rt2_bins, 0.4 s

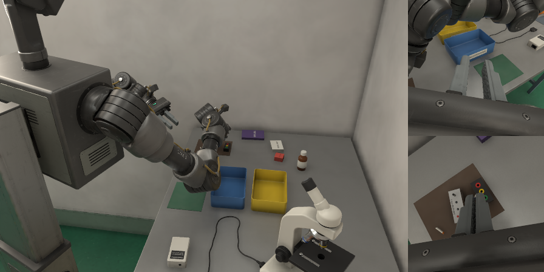R 680 -194 75, 62 1 -79, 0 -100 -1, 3. L 480 -84 207, -18 -93 -32, -96 25 -16, 20. Camera -443 -809 839, 73 46 -51, 52 -85 -2

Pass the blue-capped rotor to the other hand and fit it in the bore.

0 131 127 120 128 129 127 255 128 128 128 128 128 128 209
